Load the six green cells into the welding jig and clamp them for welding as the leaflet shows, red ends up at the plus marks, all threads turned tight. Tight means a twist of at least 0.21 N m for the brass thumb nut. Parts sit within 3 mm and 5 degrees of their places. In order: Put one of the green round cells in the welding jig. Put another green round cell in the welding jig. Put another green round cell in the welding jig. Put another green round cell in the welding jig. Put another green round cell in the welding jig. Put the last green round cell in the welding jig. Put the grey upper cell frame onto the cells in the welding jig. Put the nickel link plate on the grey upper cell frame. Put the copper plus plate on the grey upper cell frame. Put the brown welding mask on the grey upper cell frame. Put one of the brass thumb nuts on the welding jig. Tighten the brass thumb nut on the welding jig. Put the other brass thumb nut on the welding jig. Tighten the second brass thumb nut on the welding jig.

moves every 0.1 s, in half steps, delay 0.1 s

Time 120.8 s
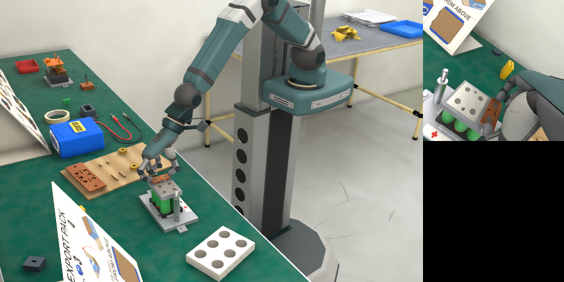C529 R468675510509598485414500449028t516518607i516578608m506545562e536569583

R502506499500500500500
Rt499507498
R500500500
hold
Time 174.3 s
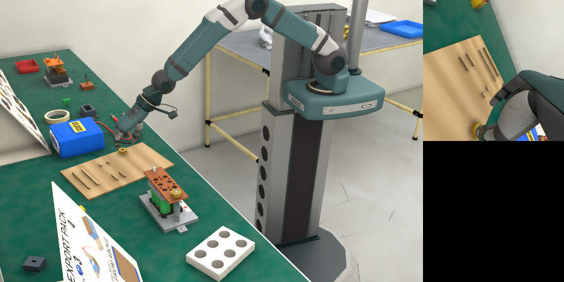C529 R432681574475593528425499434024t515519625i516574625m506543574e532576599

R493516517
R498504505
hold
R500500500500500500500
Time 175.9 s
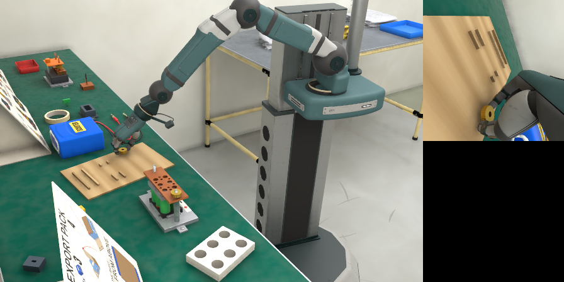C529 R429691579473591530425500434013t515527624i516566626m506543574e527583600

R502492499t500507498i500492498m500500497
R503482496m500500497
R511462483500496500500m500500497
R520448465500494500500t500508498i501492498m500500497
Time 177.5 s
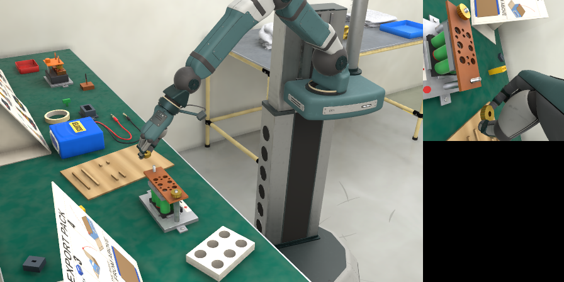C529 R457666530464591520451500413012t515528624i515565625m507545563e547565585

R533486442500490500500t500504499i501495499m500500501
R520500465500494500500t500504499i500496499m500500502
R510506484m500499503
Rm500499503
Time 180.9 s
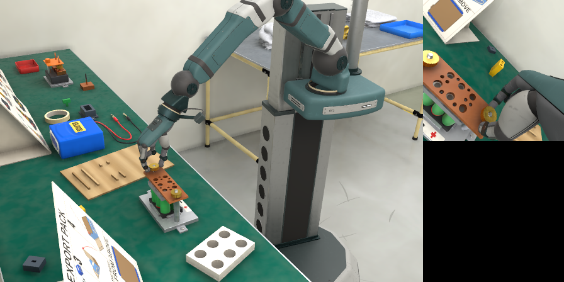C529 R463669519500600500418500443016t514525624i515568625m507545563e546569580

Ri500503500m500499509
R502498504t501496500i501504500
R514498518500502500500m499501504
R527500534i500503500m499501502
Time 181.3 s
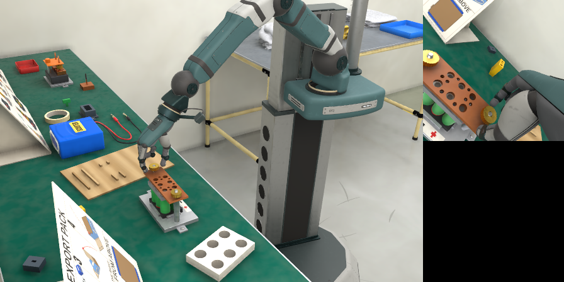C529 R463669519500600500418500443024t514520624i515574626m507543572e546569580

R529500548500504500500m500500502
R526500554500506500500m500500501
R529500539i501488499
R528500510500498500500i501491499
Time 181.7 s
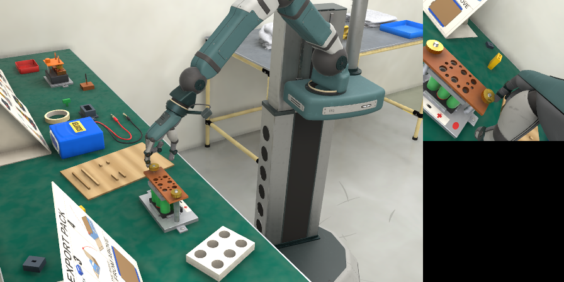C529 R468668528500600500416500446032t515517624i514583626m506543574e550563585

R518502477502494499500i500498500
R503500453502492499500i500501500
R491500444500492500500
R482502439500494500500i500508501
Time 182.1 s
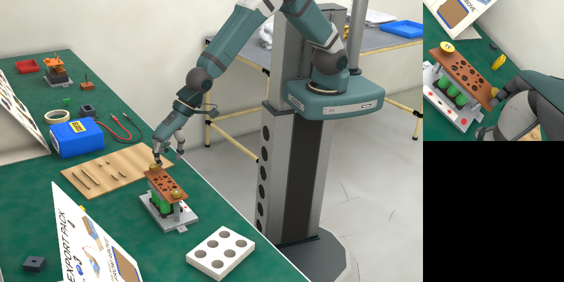C529 R472668525500600500418500443025t515516624i515570624m506543574e551562584

R472504456i499514502
R471502488500502500500i499513502
R485498524500506500500i500502500
R497498547498508501500
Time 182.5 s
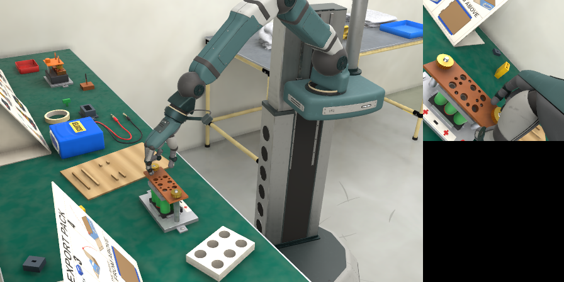C529 R467669517500600500419500441030t515517624i515579625m506543574e548567580

R507500557500508500500i500497500
R518502561500506500500i499492500
R527500542i500486500
R529500512500498500500i501489499
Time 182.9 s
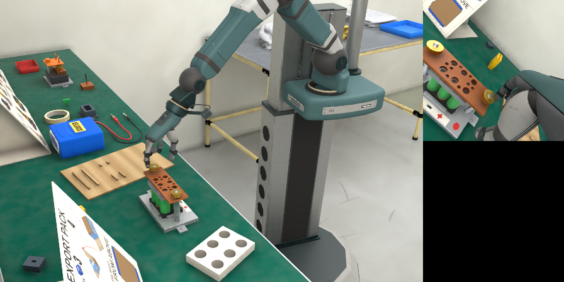C529 R468669528500600500416500446033t515516624i514584625m506543574e550563585

R516502478502494499500i501498500
R503500453502492499500i500501500
R493500443500492500500
R484502439500494500500i500509501
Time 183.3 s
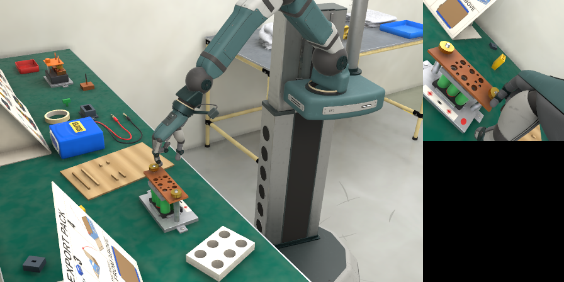C529 R472668525500600500418500443025t515516624i515569624m506543574e551562584

R472504456i499514502
R471502488500502500500i499513501
R485498524500506500500i500502500
R497498547500508500500i500498500
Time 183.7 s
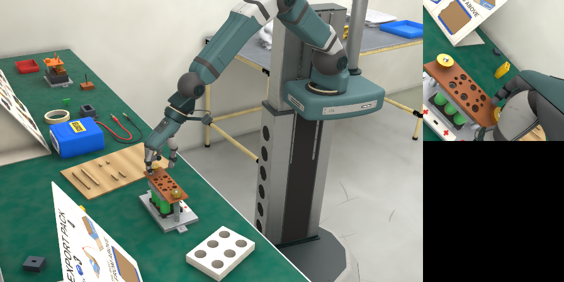C529 R467669517500600500419500441030t515517624i515579625m506543574e548567580

R507500557500508500500
R518502561500506500500i499492500
R528500544i500486500
R528500510i501489499
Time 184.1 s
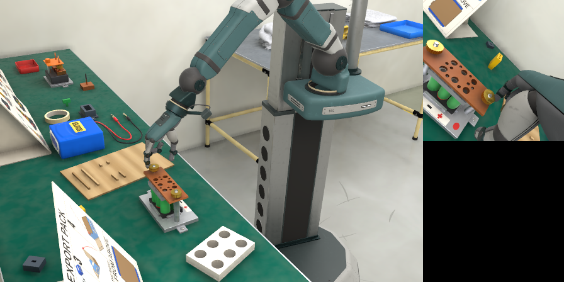C529 R468669528500600500416500446032t515516624i514584625m506543574e550563585

R515502476502494499500i501498500
R503502453500492500500i500502500
R493500443500492500500
R484500439500494500500i500510501
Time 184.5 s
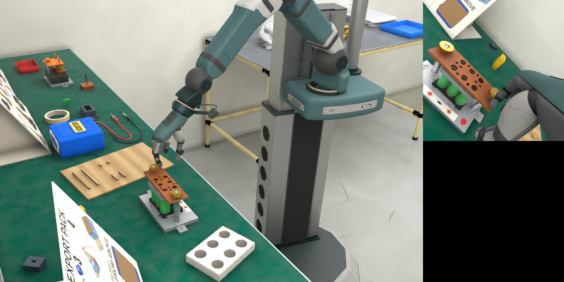C529 R472669525500600500417500444025t515516624i515569624m506543574e551562584

R473504458i499515502
R472502485i499512501
R486498498i500502500
Ri500498500
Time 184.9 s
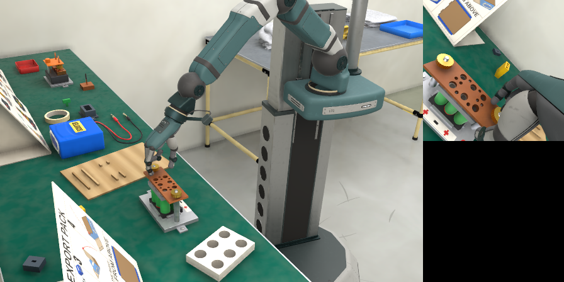C529 R467669517500600500419500441030t515517624i515580626m506543574e548567580

Ri500497500
hold
R500498504
R500500525500504500500
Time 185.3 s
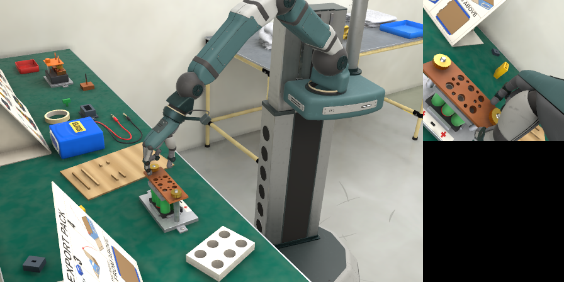C529 R467669517500600500419500441029t515516624i515578625m506543574e548568580

R500502547500508500500
R508500559500508500500
R518500561502506499500i500493499
R528500542i500487500
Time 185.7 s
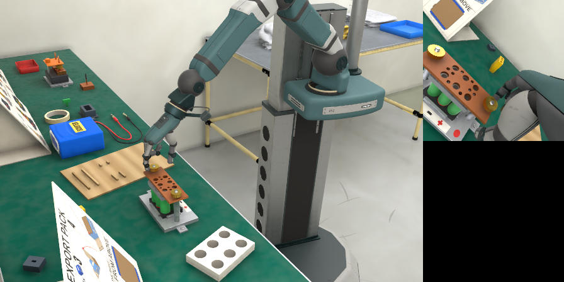C529 R467669524499600500417499445034t515516624i515588625m506543574e549564583

R528500510500500500500i501490499
R516502478500496500500i500498500
R504502455500492500500i500501500
R493500443502492499500
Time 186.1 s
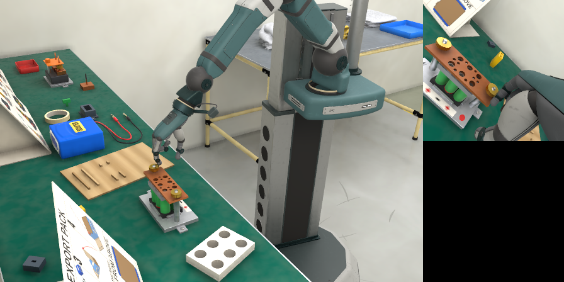C529 R472669528500600500417500445028t515516624i515575625m506543574e551561585

R481500438500494500500i500509501
R472504456i499514502
R471502488i499515502
R485498524500504500500i500503500
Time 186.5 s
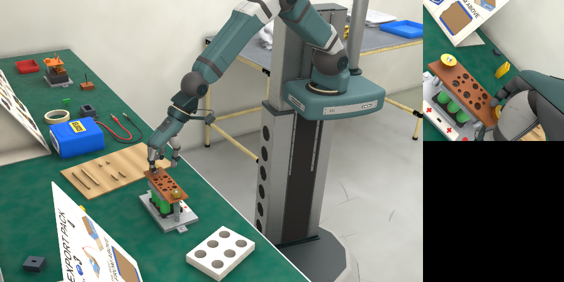C529 R469669517500600500419500441028t515517624i515576625m506543574e549566580

R497498547500508500500i500498500
R507500557500508500500
R517502559500506500500i499492500
R528500542i500486500
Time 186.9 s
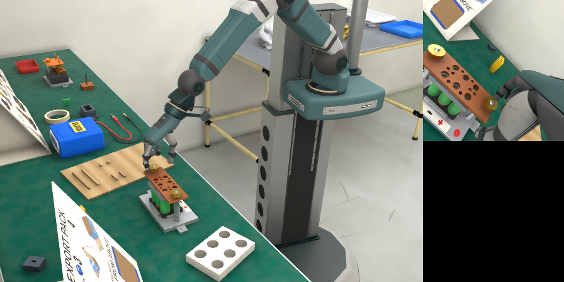C529 R467669524500600500417500445034t515516624i515588625m506543574e549564583

R529498512i501490499
R516502478502496499500i501498500
R503502453502492499500i500502500
R493500443500492500500
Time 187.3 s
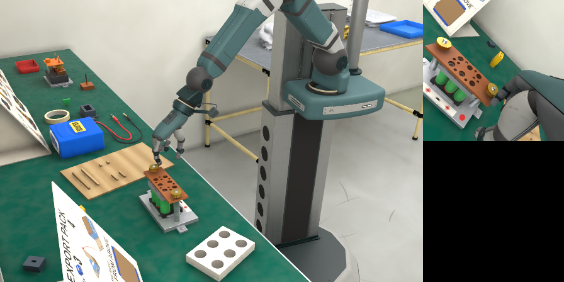C529 R472669528500600500417500445028t515516624i515575625m506543574e551561585

R482500439500494500500i500509501
R471504457i499514502
R470502486i499514501
R485498524498504501500i500502500
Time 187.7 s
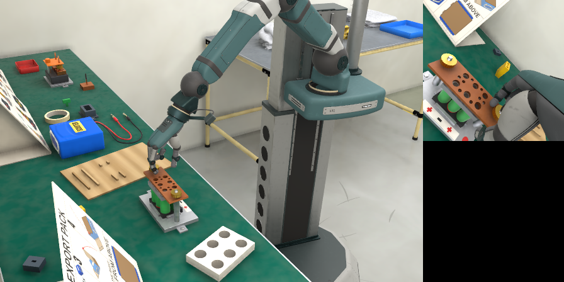C529 R469669517500600500419501441028t515517624i515576625m506543574e548567580

R497498547498508501500i500498500
R507500557500508500500
R518502561500506500500i499492499
R529502543i500487499
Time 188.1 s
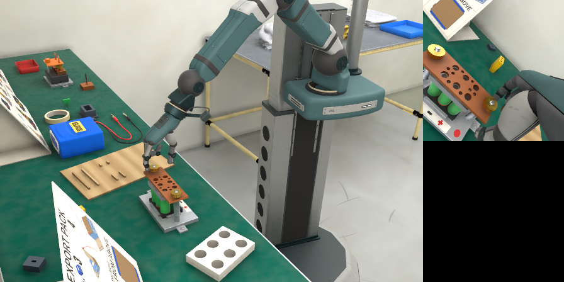C529 R467669524500600500417500445034t515516624i515588626m506543574e549565583

R529500512i501490499
R515500476502494499500i500499500
R503502453502492499500
R493500443500492500500i500502501
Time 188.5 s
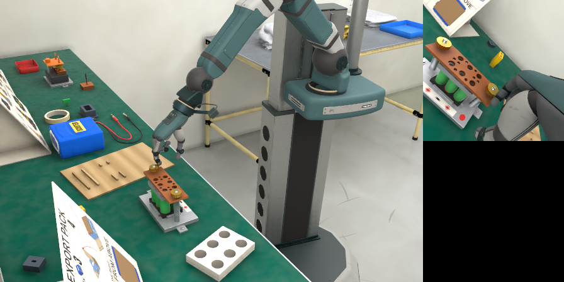C529 R472669528500600500417500445028t515516624i515575625m506543574e551562585

R482500439500494500500i500509501
R472504456i500514502
R471502488500502500500i499515502
R485498524500504500500i500503500
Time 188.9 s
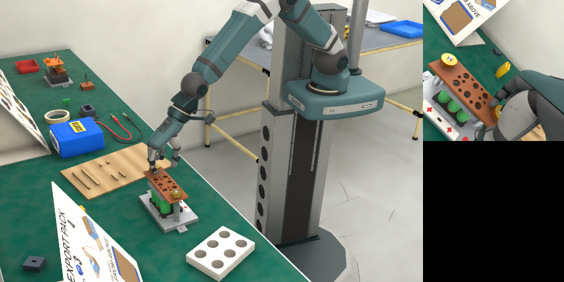C529 R469670517500600500419500441028t515517624i515576625m506543574e549567580

R497498547500508500500i500498500
R507500557500508500500
R518502561500506500500i499492500
R528502544i500486500
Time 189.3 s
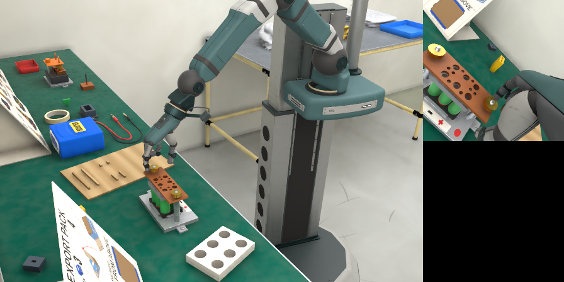C529 R467669524500600500417500445034t515516624i515588625m506543574e549565583

R528498510i501489499
R515500476500496500500i500498500
R505502453502492499500i500502500
R493500443502492499500
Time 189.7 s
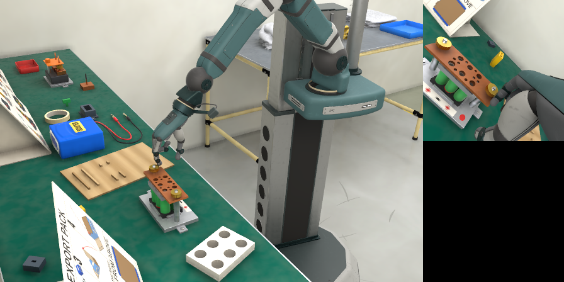C529 R472669528500600500416500445028t515516624i515574625m506543574e551562585

R482502439500494500500i500509501
R472504458i499514502
R471502483i499516501
R486498498i500503500
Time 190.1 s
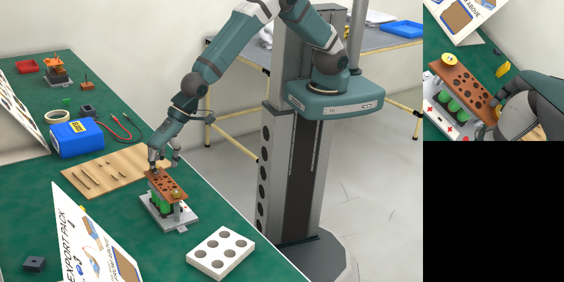C529 R469670517500600500419500441028t515517624i515576625m506543574e548567580

Ri500498500
hold
hold
R499500523500504500500
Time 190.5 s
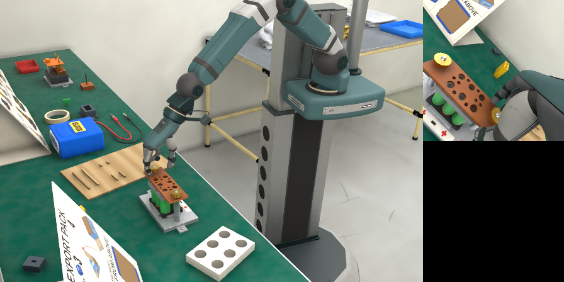C529 R467670517500600500419500442029t515516624i515578625m506543574e547568580

R500500547500508500500
R509500561500508500500
R519500562500506500500i500493499
R528500542i501487499
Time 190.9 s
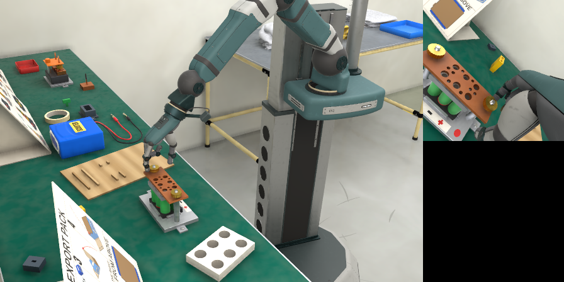C529 R467669524500600500417500445034t515516624i515588625m506543574e548565583

R528500510i501491499
R515502476502494499500i500499500
R504502455502492499500
R493500443500492500500i500502501
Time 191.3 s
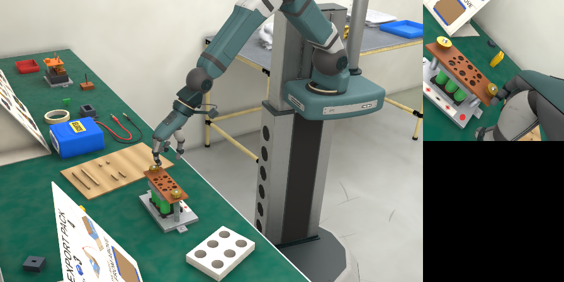C529 R472670528500600500417500445028t515516624i515575625m506543574e551562585

R482500439500494500500i500508501
R472504456i499514502
R468502483501498502500t500505500i499509502
R471498504505490506500t500504500i500494500
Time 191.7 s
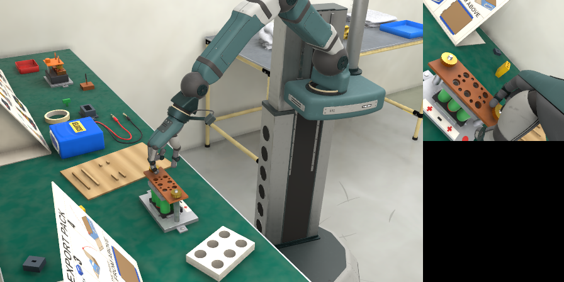C529 R469670517500600500419500441028t515517624i515575625m506543574e548567580

R472498512513480511500t500509499i501486498m500500497
R483502507516474514500t500502500i500498500m500500501
R496502500515472515500t500508499i500496499m500500499
R504500498515470517500t500498501i499505501m500500502
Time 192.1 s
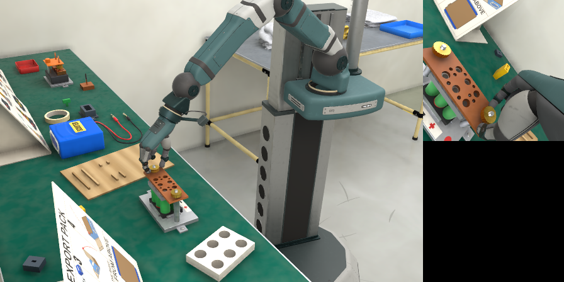C529 R463670519493599508427500431017t515523624i516568625m506543573e546569580

R504498498513472516500
R502500499507484510500i500503501
Rt500498500
hold
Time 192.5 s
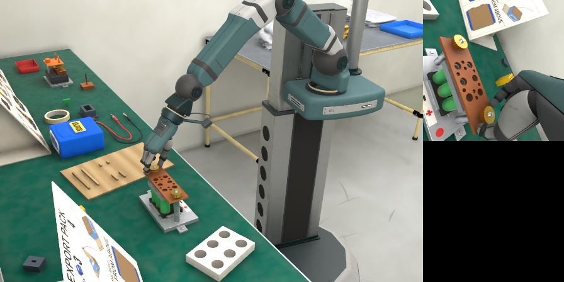C529 R463670519480597515441500419021t515522625i515573626m506543574e547569579

hold
Rt500506500i499494500
Rt500509500
Rt500505500i500494500
Rt500504500i500493500
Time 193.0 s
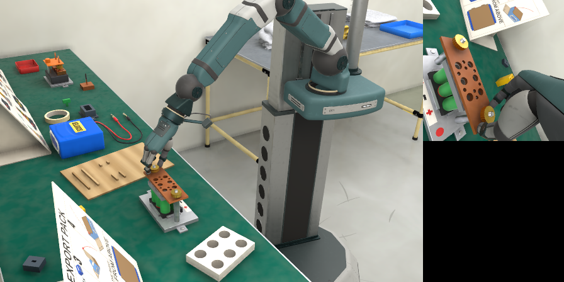C529 R463670519480597515441500419015t515526624i515569626m506543574e547568579

Rt500506498i501491498
Rt502521493i503478492m500500497
Rt503532487i506468485
Rt503530488i505471487m500500497
R501498502498506496500t503530488i506470487m500500497
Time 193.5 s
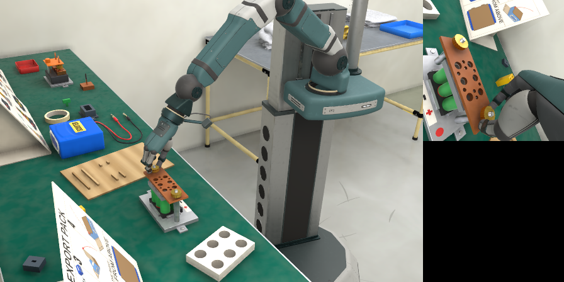C529 R463670519480597515441500419010t516529624i515565625m506543572e547569579

R498498501492518489500m500500497
R498498501487526484500t503529489i503471487m500500497
R497498504485530485500t504527490i505473489m500500497
R496498505484530486500t505525491i505475490m500500497
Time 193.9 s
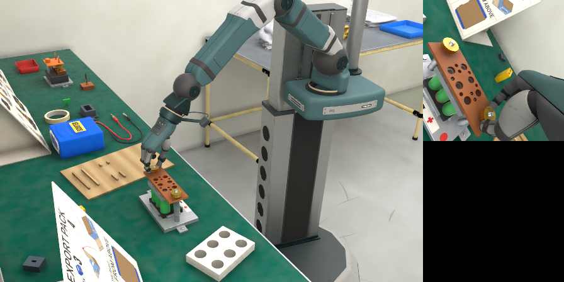C529 R463670518490599510430500428010t513529624i516564625m506544568e546569579

R497498506484532486500t506524492i503477491m500500497
R498500505482532487500t506523492m500500497
R500500504482530487500t507525491i499475490
R498498505481530490500t509525491m500501498
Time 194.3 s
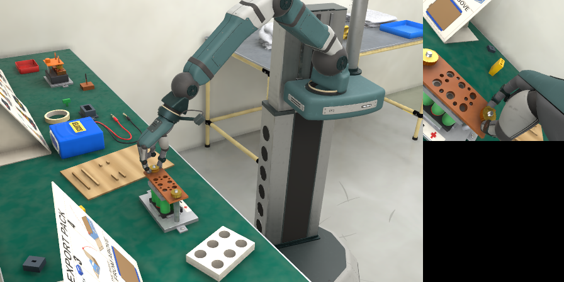C529 R463670519501600498415500447010t511529624i517564625m506544565e546569580

R497500508481530490500t510524492i502476491
R497500508479530491500m500501499
R498500510480530492500t510523492i502477491
R499500507484522495500t505512497i501488497
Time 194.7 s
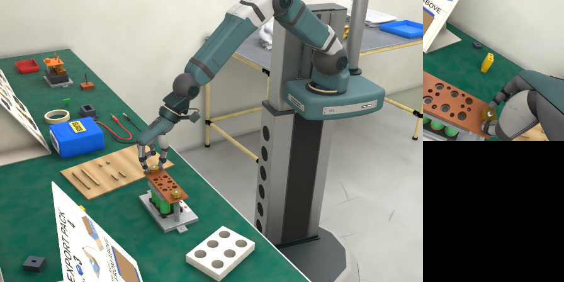C529 R463670519506598482406500467010t511529624i516565625m506545563e546568581

R500500504492512497500t500501500i501500500
R499498503503498501500t500498500i501502500
R500500500513484504500t501496500i501503500
R499500498519474506500t502493500i500505500m500499503
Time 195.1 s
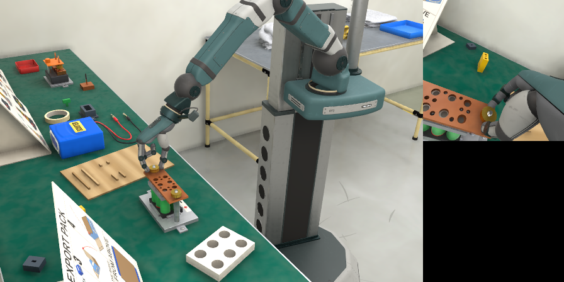C529 R463670519506598479404500471013t510528624i517567626m506545563e546568582

R501498497520470508500t503494500i499506499m500499507
R501498497521470509500t503497500i499503499m500498507
R501498497519470510500i499500500m500500506
R503500496520468512500t502500500m500500505
